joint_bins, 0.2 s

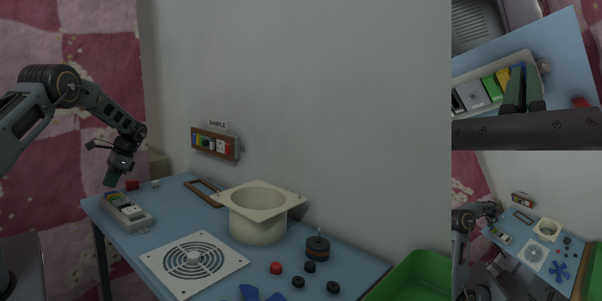R joints -42 50 74 20 77 38, 393 381 873, -46 4 -88, 9 100 0, 5. Torso joints 462. Base. Camera 207 -607 1242, 52 81 -27, 84 -55 -1

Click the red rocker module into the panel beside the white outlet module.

132 133 121 141 129 147 109 128 128 128 128
